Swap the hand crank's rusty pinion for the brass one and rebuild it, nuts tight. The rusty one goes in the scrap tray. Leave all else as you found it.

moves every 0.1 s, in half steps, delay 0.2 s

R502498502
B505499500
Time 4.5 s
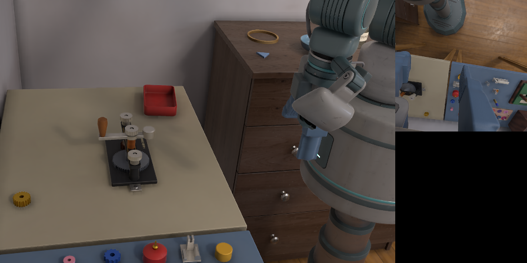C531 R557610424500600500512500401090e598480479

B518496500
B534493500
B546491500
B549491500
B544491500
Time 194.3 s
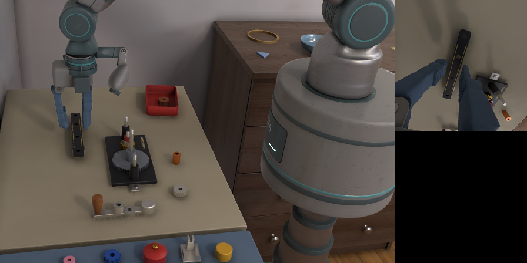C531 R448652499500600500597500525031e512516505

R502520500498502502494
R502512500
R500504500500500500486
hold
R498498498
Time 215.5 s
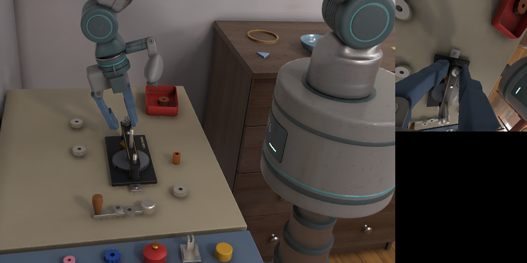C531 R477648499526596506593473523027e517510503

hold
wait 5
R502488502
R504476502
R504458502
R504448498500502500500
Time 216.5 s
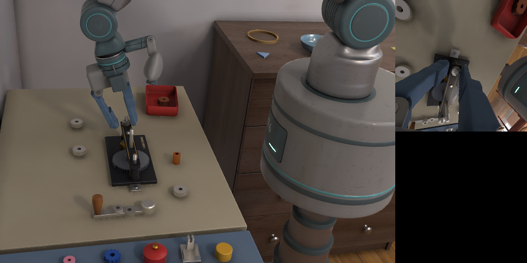C531 R476646499527596506593473523027e517509503

R504444484500510500500
R504450466500520500500
R504466440500538500500
R505484416500554502500
R505496404500562502500
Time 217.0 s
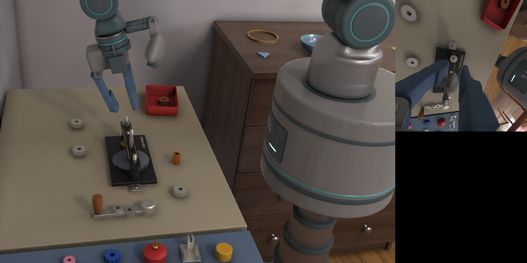C531 R477634495527596504595473513027e523502503

R507498402500562502500
R507498402498562502500
R505498402498564502500
R505498404500564502500
R505498404500562502500
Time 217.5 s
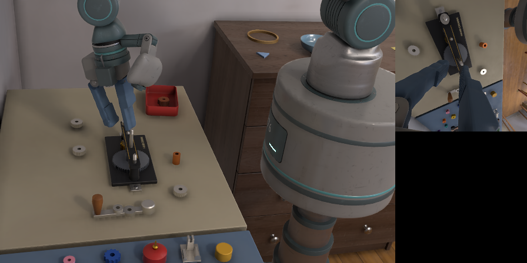C531 R478633470523597491589475462027e526502495

R505498402500562504500
R505498404500564504500
R505500406500564502500
R503504412498560502500
R502520430498546502500
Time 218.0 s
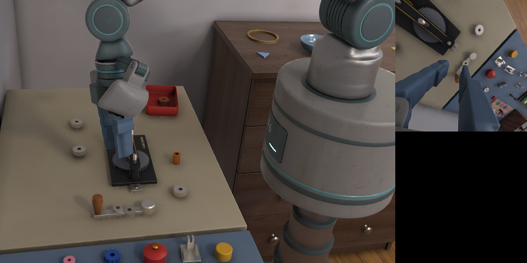C531 R479633445513597482554477419027e530501485

R502536454500530502500
R502548480500516500500
R502552496
R502554504
R502552502
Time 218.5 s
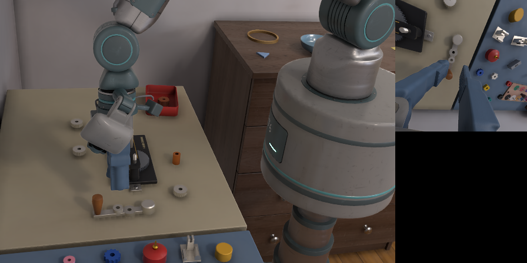C531 R479642431507598479527478406027e529506476

R502542502
R500528502
R502514502
R502506502
hold
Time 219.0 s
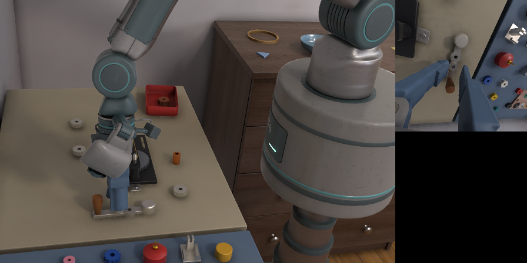C531 R479653431507597479527478406027e524513473

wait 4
R502496504
hold
hold
hold
R500508504
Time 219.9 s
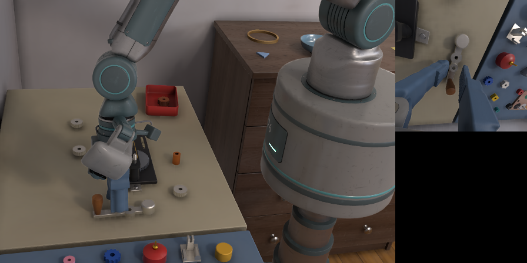C531 R479654431506597479527478406027e523514473

R500518506
R502518504
R502512502
R502506502
R502502502498500502495
R500498504
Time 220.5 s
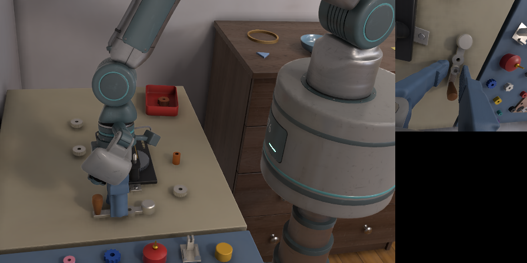C531 R479658432507597479528478406027e522516472

R500498506500500500500
hold
R502498502
hold
R502496502500500500491
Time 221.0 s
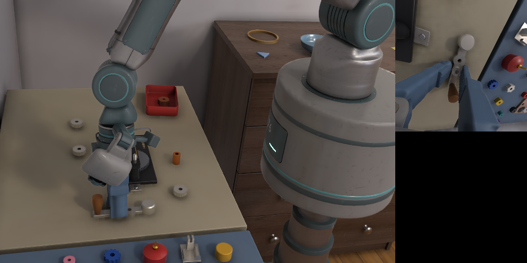C531 R479658432506597478527477407022e521516472

hold
hold
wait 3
R502494502
R502490502
R502484502
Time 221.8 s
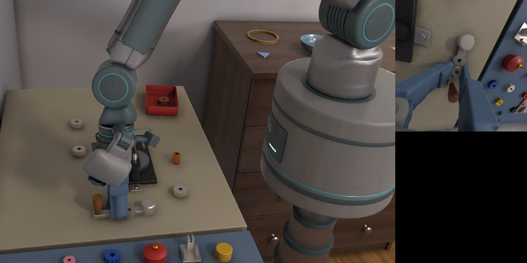C531 R479658432506597478527478406018e521516472

R502476504500498502500
R504460510500488500500
R508448520500472500500
R512448538500446500500
R516456554500422500500
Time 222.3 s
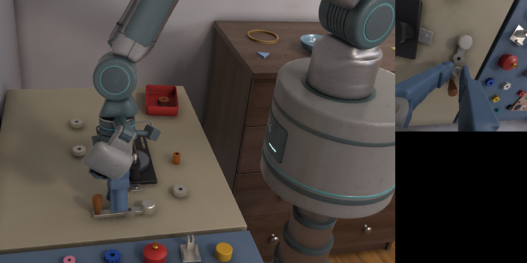C531 R479653433506597479531478407018e523513474

R516462562500410498500
R516464564502406498500
R518464566502406500500
R518464566502406500500
R516468564502408498500
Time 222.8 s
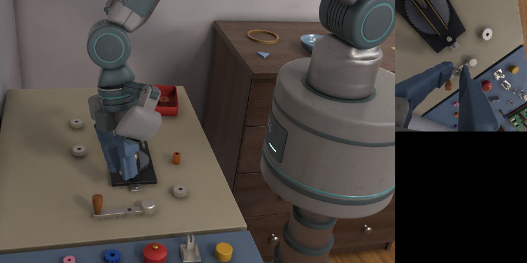C531 R482643446518597487581478446018e526507480

R512476558502414498500
R510500544502438500500
R508520528500462500500
R504526514500482500500
R502518506
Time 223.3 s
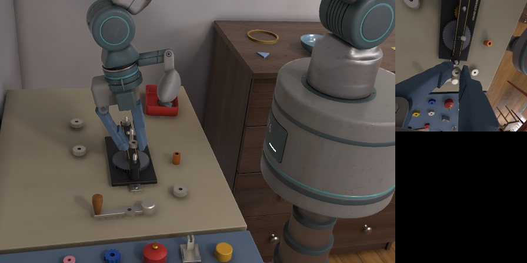C531 R485637460522598503596478516018e529502484

R502508502
hold
R500498500
hold
hold
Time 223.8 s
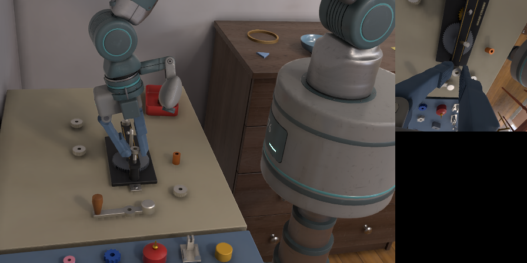C531 R486642462522597505595478523018e527505483

hold
hold
R504500502500500502500
R504502502
R502504502500500502500
R502508502
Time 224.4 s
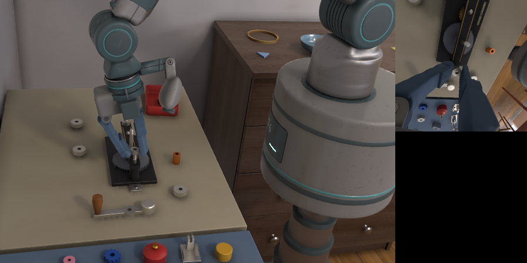C531 R486642462521598505595478523018e527505483

R502510502
R502508502
R502508502
R502508502
R502506502
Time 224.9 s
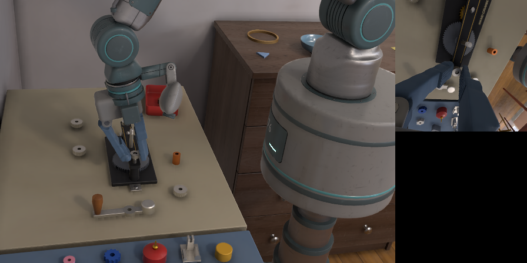C531 R486644462521598505595479523018e526506482

R502502502
hold
hold
R502498502
hold
R500498502
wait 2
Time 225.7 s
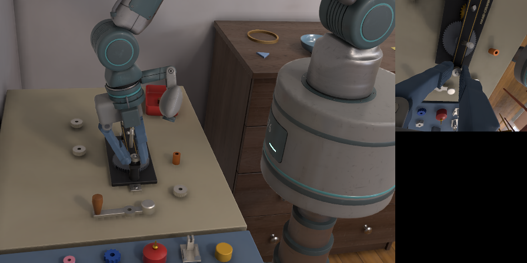C531 R486646462520598505595479523018e525507482

R500498502500500498500
R502500502502500494500
R502500502502500492500
R502504502
R502506502500500498510
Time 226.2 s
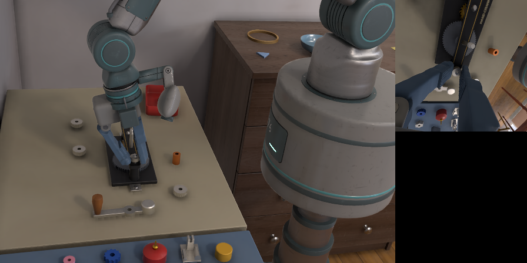C531 R486646462523597506594476523018e524508482

R502504502500500500509
hold
hold
hold
hold
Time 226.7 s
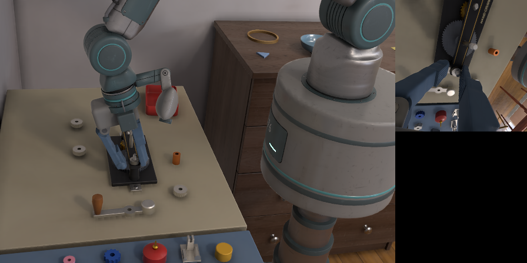C531 R486648462525597506594474523027e523510481

R504490502
R506480502
R506466502
R500456504
R488456512500492502500
R472466524498484504503
R448496540496472508500
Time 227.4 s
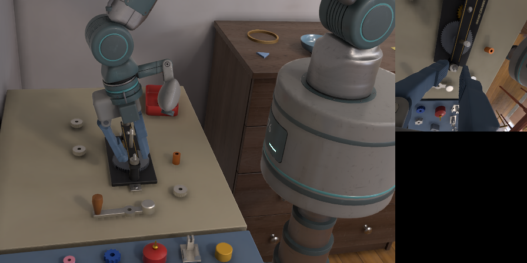C531 R486642462525597506594474523027e525506483

R428526554496462512505
R416544561496454514500
R414546561494452514500
R414546561492452512500
R420544560492456512503
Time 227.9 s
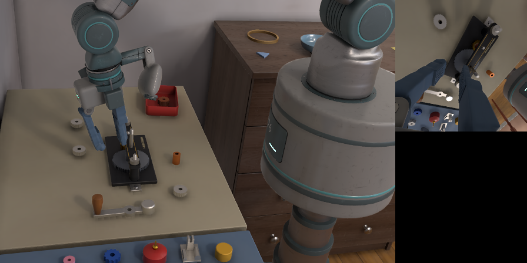C531 R471643472516598509586482548033e521509488

R438534546492466510500
R460520530494476508500
R482508514
R496502506
hold
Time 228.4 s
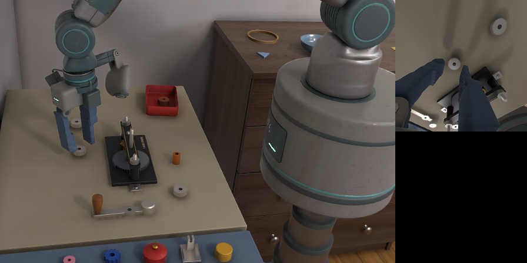C531 R453653485505600505566493575036e512518495

R502498500
hold
hold
R502498498
hold
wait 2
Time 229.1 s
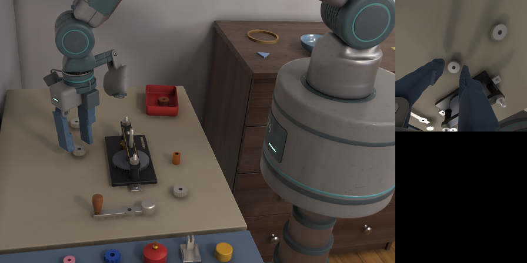C531 R452654485504600505565493576036e512518495

R502512500
R504524502500498500500
R504526502
R502518500500500500496
R500510500
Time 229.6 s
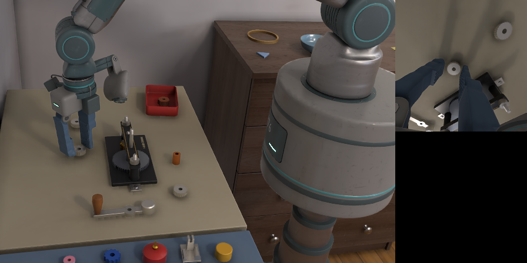C531 R453657485505600505564493576036e511520495

R500504500500500502484
R500498498
hold
R500498498
R500498500500500500492
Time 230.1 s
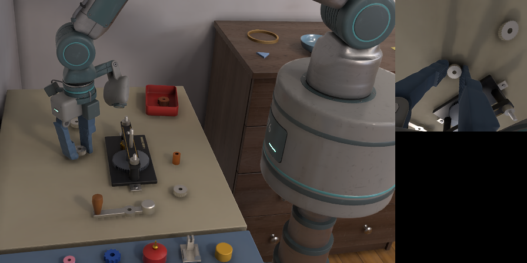C531 R452659485504600505564494576028e510522495

hold
hold
R502488502
R502474502
R502454502
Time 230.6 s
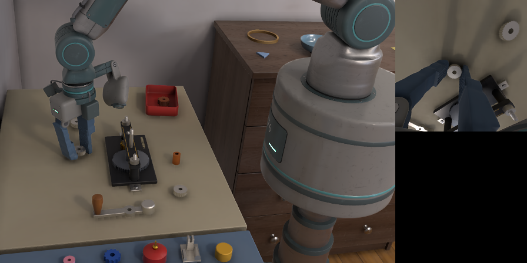C531 R452659484504600505564493576028e509522494

R502440500
R502426500
R504420498
R516426492500492498500
R532442482500482498500
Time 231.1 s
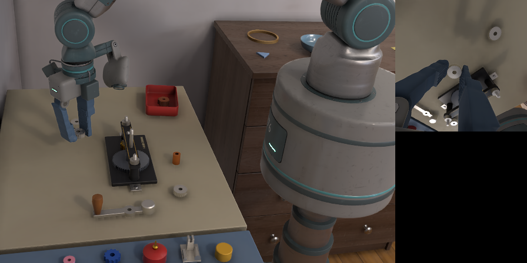C531 R452646484504600505564494576028e514514496

R556464466500468500500
R574480452500458500500
R586490447500452500500
R586494447500452498500
R584498449500452498500
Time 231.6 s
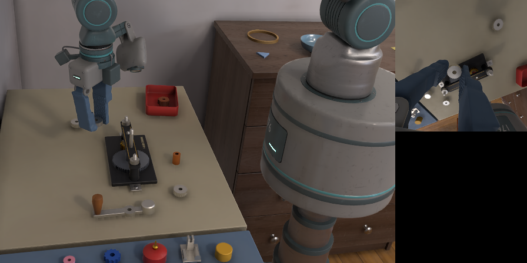C531 R464635476502600506543493590028e525503493

R576504452500456498500
R556518466500468500500
R532528480498482500500
R514526494
R504512500
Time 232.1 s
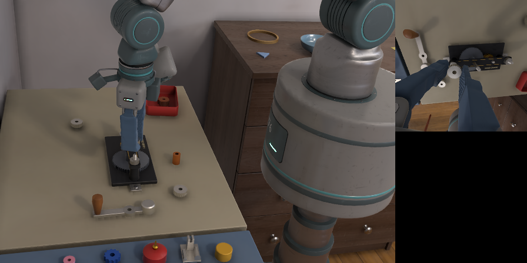C531 R483638465500600508509492599028e534497485

R502502502500500500500
hold
hold
hold
hold
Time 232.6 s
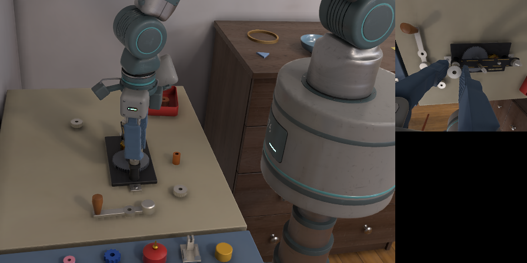C531 R483641464500600507507493600028e533499484

hold
R500498504
hold
R502498504
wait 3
R500500502
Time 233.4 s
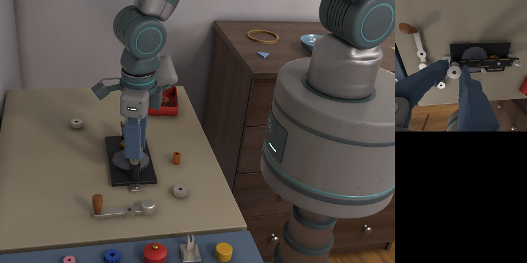C531 R483641465500600507507493600028e533499484

R500502504
R500504504
R502506502
R502506502
R502506502
R502506502
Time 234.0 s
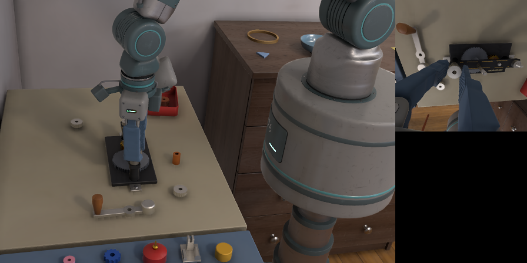C531 R483643465500600507507493600028e532500484

R502506502
hold
R502500502
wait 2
R508500500500546500500
R512500498500592500500
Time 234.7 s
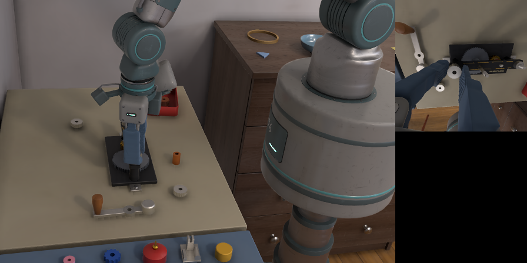C531 R483644465500600507507493600027e531501483

R514500496498614500500
R512500494498614500500
R510500492500616500500
R508500490500616500500
R504500488500616500500
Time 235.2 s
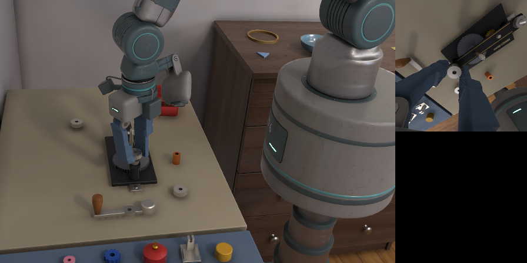C531 R485644464505600505570493571027e531501483

R502500488498614500500
R498500488498614500500
R496500490500616500500
R492500490500616500500
R490500492498616500500
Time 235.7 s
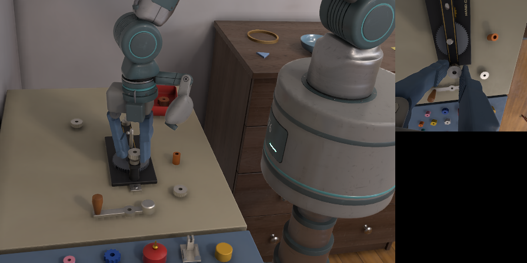C531 R486644460507600498597493477027e530501484

R488500494498616502500
R488500498500616502500
R486500500500614500500
R486500504500614500500
R486500506500616502500
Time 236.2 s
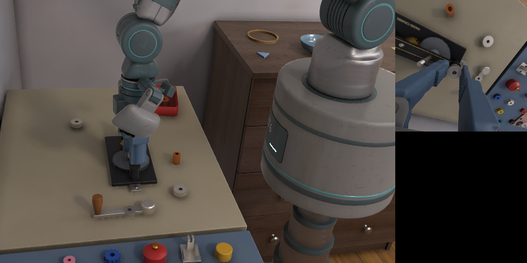C531 R484644458502600494530493405027e531501484

R488500510500616502500
R488500512500614502500
R490500514500614500500
R494500516500614500500
R496500518500616502500
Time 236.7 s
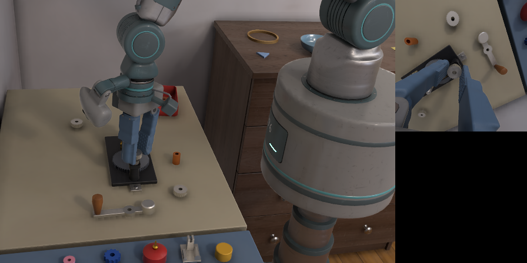C531 R480644458496600495435493424027e531500484

R500500518500616502500
R502500518500614500500
R506500518500614500500
R506500516502608500511
R504500514502570500500
